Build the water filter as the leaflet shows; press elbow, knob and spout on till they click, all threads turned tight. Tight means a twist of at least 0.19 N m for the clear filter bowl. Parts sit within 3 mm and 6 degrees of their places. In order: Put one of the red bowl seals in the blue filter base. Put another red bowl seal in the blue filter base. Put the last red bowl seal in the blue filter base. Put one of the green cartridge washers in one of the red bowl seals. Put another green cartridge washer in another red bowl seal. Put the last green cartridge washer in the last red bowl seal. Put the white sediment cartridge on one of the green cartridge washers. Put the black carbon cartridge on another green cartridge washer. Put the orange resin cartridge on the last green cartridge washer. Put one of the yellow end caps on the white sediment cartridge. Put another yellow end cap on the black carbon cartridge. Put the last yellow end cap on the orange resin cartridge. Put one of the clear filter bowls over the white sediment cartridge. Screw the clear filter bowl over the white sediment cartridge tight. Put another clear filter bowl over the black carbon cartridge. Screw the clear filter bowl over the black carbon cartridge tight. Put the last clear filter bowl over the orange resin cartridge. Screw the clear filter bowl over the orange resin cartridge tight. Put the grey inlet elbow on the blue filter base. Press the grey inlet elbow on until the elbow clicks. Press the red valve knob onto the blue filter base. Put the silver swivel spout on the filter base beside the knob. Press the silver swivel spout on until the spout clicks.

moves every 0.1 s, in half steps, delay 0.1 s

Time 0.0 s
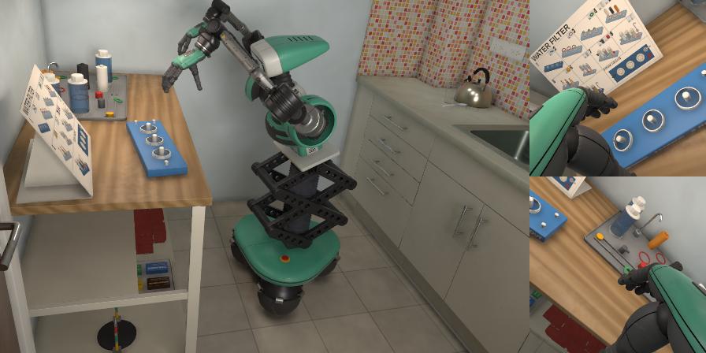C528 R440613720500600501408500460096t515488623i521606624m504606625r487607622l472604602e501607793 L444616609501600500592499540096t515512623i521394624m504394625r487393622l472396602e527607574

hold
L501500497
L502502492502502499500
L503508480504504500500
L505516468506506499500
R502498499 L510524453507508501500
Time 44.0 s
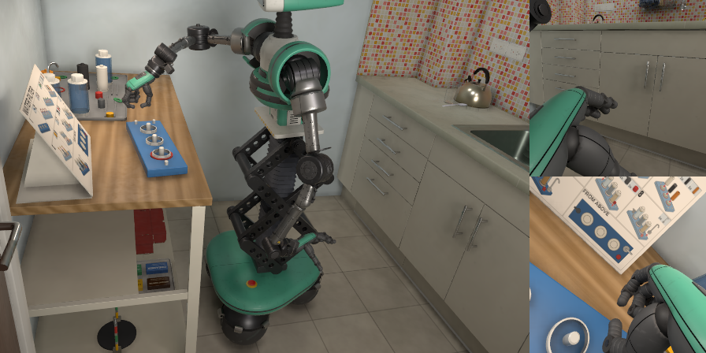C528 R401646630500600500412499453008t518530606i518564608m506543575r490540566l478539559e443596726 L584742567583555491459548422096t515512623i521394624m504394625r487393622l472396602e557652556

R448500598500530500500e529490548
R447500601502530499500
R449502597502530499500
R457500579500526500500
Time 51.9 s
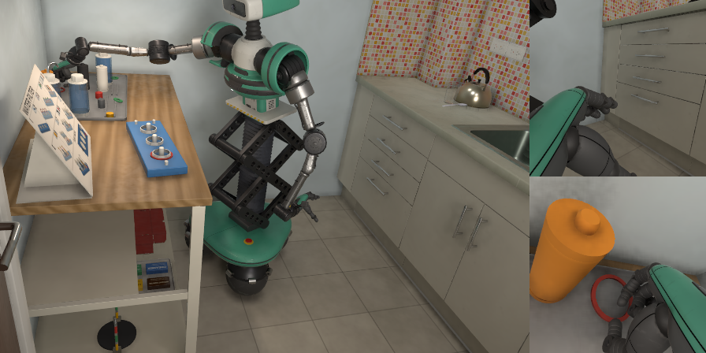C528 R294667730500600500404500529008t518530606i518564608m506543575r490540566l478539559e394625761 L590757669580554527496549413096t515512623i521394624m504394625r487393622l472396602e569667649

R502498499
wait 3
R500502500
R501506497
R501510497
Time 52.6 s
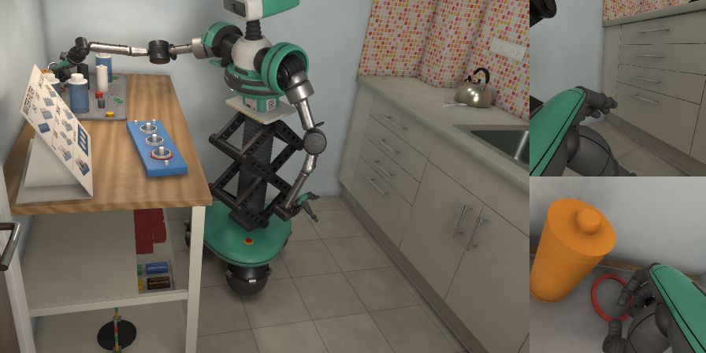C528 R294667730500600500404500529008t518530606i518564608m506543575r490540566l478539559e394625761 L590757669580554527496549413096t515512623i521394624m504394625r487393622l472396602e569667649

R501512497
R502512499501498502500
R502512499
R502512499
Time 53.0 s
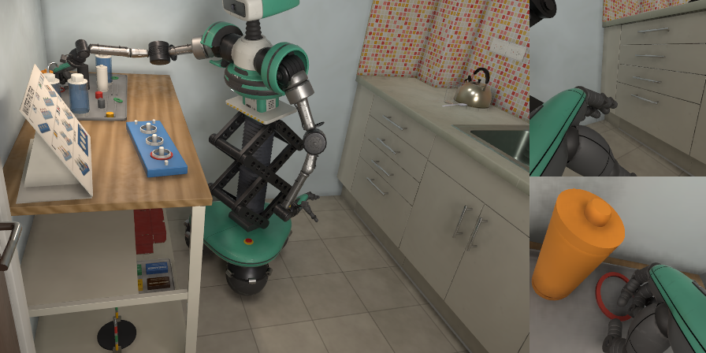C528 R294670729500600500404500528008t518530606i518564608m506543575r490540566l478539559e394626761 L590757669580554527496549413096t515512623i521394624m504394625r487393622l472396602e569667649

R500512500
R502512499
R500512500
R500512500
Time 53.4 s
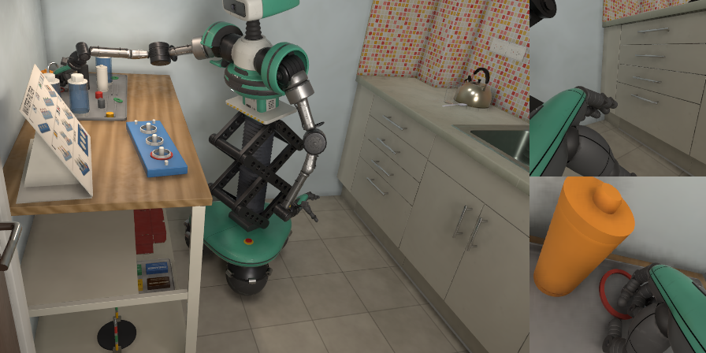C528 R294672729500600500404500528008t518530606i518564608m506543575r490540566l478539559e394627761 L590757669580554527496549413096t515512623i521394624m504394625r487393622l472396602e569667649

R500512500
R500500500
hold
hold
